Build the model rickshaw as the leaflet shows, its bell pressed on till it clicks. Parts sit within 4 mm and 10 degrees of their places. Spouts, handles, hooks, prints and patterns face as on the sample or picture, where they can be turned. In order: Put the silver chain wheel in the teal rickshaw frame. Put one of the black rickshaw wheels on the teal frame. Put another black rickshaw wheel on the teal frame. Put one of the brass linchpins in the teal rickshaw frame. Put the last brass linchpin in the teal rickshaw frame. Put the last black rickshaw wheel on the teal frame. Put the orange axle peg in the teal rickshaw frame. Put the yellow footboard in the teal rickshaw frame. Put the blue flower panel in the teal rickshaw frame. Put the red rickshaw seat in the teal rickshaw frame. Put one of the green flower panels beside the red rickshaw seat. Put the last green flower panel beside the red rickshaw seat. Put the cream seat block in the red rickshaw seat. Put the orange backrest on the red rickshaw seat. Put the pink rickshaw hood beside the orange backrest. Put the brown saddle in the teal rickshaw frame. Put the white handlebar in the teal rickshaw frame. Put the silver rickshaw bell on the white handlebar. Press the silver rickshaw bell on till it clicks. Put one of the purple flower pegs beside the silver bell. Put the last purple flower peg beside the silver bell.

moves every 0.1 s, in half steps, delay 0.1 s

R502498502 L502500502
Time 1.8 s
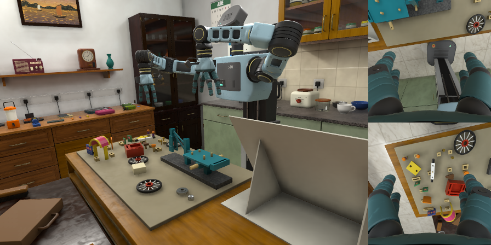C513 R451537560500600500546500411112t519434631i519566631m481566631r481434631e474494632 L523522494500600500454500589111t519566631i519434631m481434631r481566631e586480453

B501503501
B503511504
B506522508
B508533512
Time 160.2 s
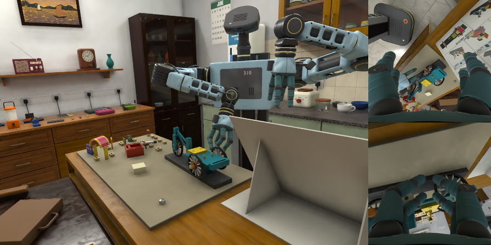C513 R528577470470582452552472420008t519487630i519512630m481512630r481488630e478505513 L577527440491600501482500402111t519566631i519434631m481434631r481566631e654495454

R443536542469500478500e422524581
R450536526476500480500e437524574
R456528515483500487500e449518563
R469514508490500492500e472510542
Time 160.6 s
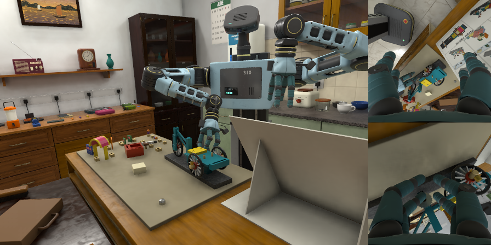C513 R519582476480576438548453426012t519485631i519514631m481514631r481486631e464508526 L578527440491600501482500402111t519566631i519434631m481434631r481566631e654495454

R482506503
hold
hold
hold
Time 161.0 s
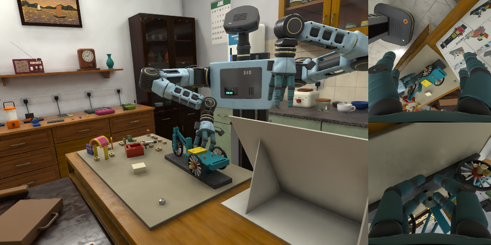C513 R516583477482575436546449427013t519485631i519514631m481514631r481486631e460509531 L578527440491600501482500402111t519566631i519434631m481434631r481566631e654495454

hold
R498500500
R496498499
R491498498
R491498496
R489500494500498502500
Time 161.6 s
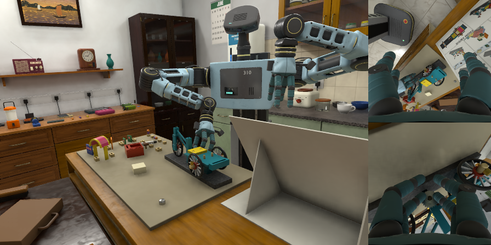C513 R516583476482575436546449427013t519485631i519514631m481514631r481486631e460509532 L578527440492600501482500402111t519566631i519434631m481434631r481566631e654495454

R489500494
R489498494
R489498496
R491498496
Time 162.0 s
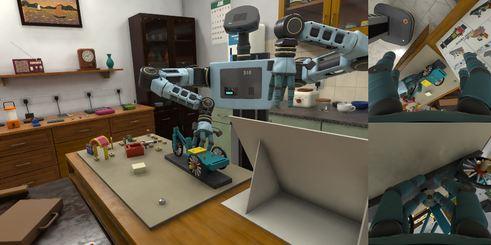C513 R514583475482575436547450428013t519485631i519514631m481514631r481486631e459508533 L578527440492600501482500402111t519566631i519434631m481434631r481566631e654495454

hold
hold
hold
hold
R522496498502502500500
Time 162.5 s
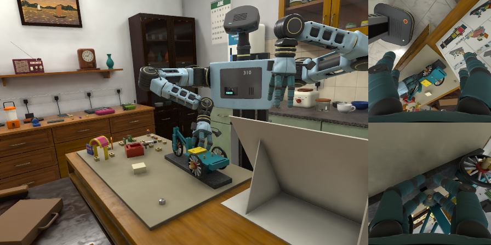C513 R513583474482575436548450428013t519485631i519514631m481514631r481486631e459508534 L578527440492600501482500402111t519566631i519434631m481434631r481566631e654495454

R546490493504504497500t500498500i500503500m500503500r500498500
R570474492505508495500e541494437
R587452497509512492500e552488431
R599430505510516490500m500506501r500499500e557478430
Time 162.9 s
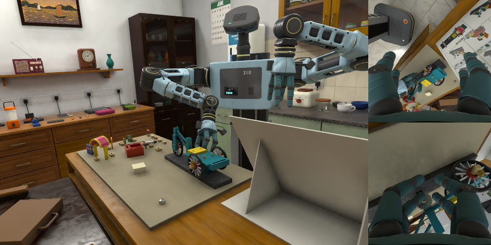C513 R520581473481576438545450425016t519484631i519516631m481513630r481484631e462508529 L577527440492600501482500402111t519566631i519434631m481434631r481566631e654495454

R604414520512516487500e566472434
R603402535510516488500m500501500
R597396546510516490500
R587392558508516490500
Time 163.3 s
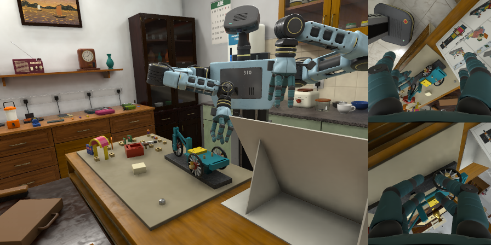C513 R536567476481581445534453419017t519483631i519517631m481517631r481483631e472504518 L578527440492600501482500402111t519566631i519434631m481434631r481566631e654495454

R572390563509516492500e557456466
R536386556509516492500e528430498
R496386542511516492500e491430528
R442404518511518492500e445454560
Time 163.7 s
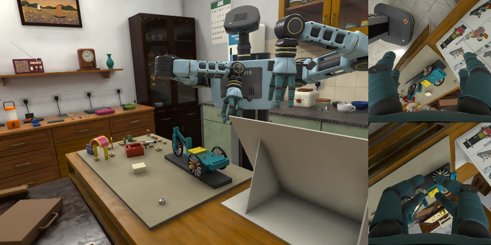C513 R546549485480585451525456414017t519483631i519517631m481517631r481483631e481497512 L578527440491600501482500402111t519566631i519434631m481434631r481566631e654495454

R401426495511518492500e412484583
R370450483509516492500
R358464481507516493500
R354474492507514495500
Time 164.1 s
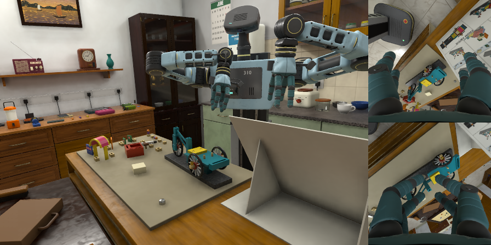C513 R531538485480588457515460410017t519483631i519517631m481517631r481483631e470492523 L577527440491600501482500402111t519566631i519434631m481434631r481566631e654495453

R352478503505514497500
R350484515505512497500
R350490524505512497500
R352496535505512497500
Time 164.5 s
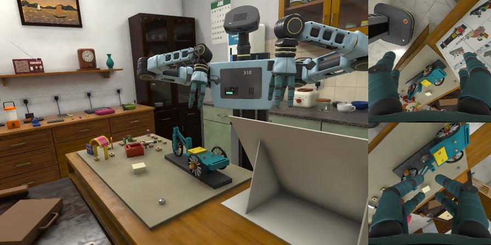C513 R508534485481590462507463408017t519483631i519517631m481517631r481483631e456497543 L578527440491600501482500402111t519566631i519434631m481434631r481566631e654495454

R356502547506514499500
R361508558506514499500
R366512567508514498500
R373518578508514498500
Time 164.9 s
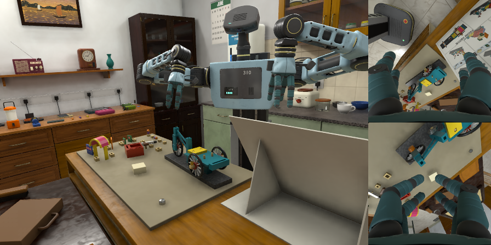C513 R485535492480592466500465406017t519483631i519517631m481517631r481483631e451503566 L577527440491600501482500402111t519566631i519434631m481434631r481566631e654495454

R379522587508514498500
R387528598508516498500
R396532604509518496500
R406536612511520496500
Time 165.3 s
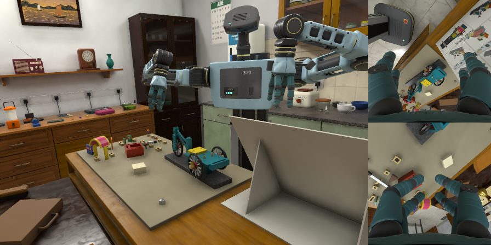C513 R466538505480594471492469405017t519483631i519517631m481517631r481483631e453508588 L577527440491600501482500402111t519566631i519434631m481434631r481566631e654495454

R415540617513522495500
R424542623514526497500e563518602
R429542624516528497500e564516587
R415532606516528497500e546512558
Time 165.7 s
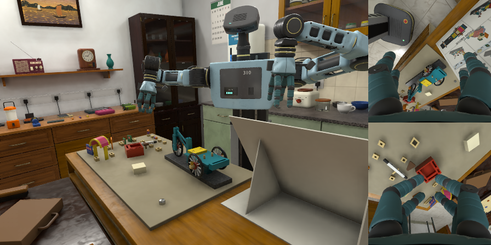C513 R452545524480596480480476405017t519483631i519517631m481517631r481483631e463511607 L577527440492600501482500402111t519566631i519434631m481434631r481566631e654495453

R396520584516528497500e519502525
R376510561516526497500e495496497
R363506548514526499500e481494477
R358510532514526499500e466494462
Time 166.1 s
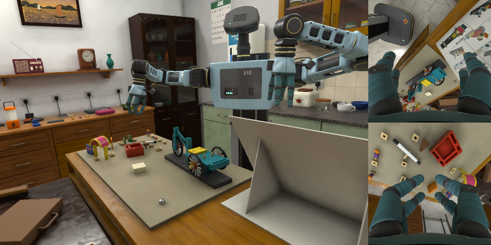C513 R435548537480598490466484407017t519483631i519517631m481517631r481483631e468512614 L577527440491600501482500402111t519566631i519434631m481434631r481566631e654495453

R357518518515526501500
R362534493515526501500
R371548468515526503500
R381560444513524504500
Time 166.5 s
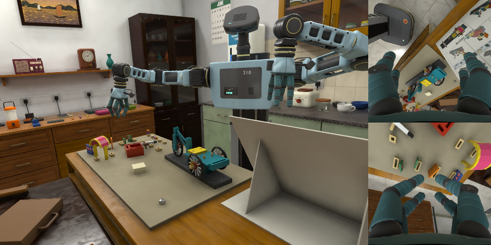C513 R412551539482598500453491412017t519483631i519517631m481517631r481483631e462511606 L577527440492600501482500402111t519566631i519434631m481434631r481566631e654495453

R390568430513524506500
R399572424513524506500
R408570424513522506500
R420566434511520506500
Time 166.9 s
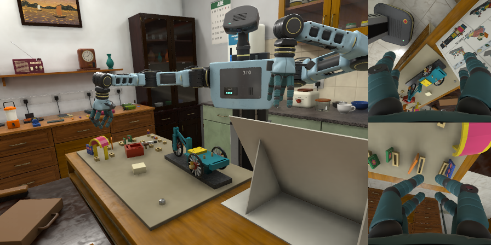C513 R394562529482598510441497419017t519483631i519517631m481517631r481483631e453512586 L577527440492600501482500402111t519566631i519434631m481434631r481566631e654495454

R432562444509518506500
R452558463507514507500
R469552478
R486536491503504505500
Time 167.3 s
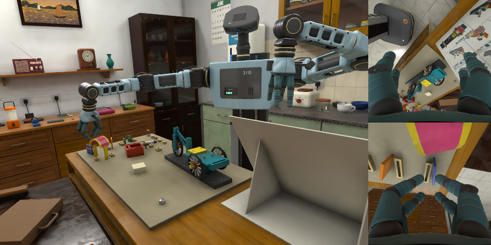C513 R384572520483597516434501425017t519483631i519517631m481517631r481483631e450515564 L577527440492600501482500402111t519566631i519434631m481434631r481566631e654495454

hold
hold
R500502502
hold
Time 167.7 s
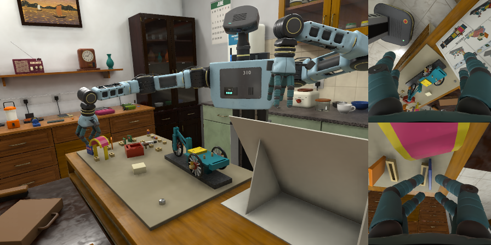C513 R382576519481597517433500426017t519483631i519517631m481517631r481483631e451517560 L577527440492600501482500402111t519566631i519434631m481434631r481566631e654495454

hold
R502498502
hold
hold
R506496501
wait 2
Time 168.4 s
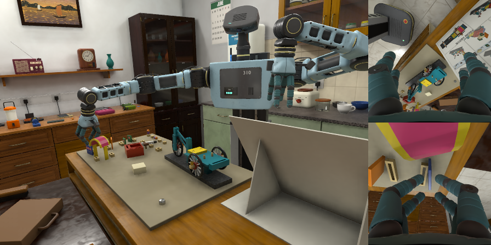C513 R382576519481597518433500426017t519483631i519517631m481517631r481483631e451517560 L577527440492600501482500402111t519566631i519434631m481434631r481566631e654495454

hold
hold
R500512502
R498526502
R496536503
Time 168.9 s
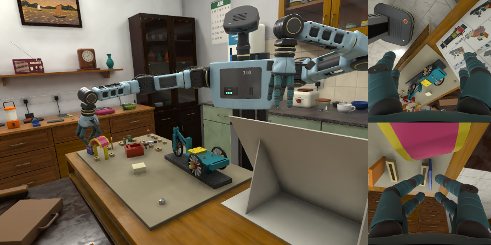C513 R382576519481597517433500426017t519483631i519517631m481517631r481483631e451517560 L577527440492600501482500402111t519566631i519434631m481434631r481566631e654495454

R496538503
R498532502
R501524504
hold
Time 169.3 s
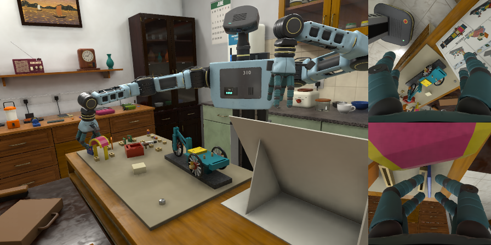C513 R382582519481597518433500426017t519483631i519517631m481517631r481483631e451519558 L577527440492600501482500402111t519566631i519434631m481434631r481566631e654495454

hold
hold
Rt500504500i500496500m500496500r500504500
hold
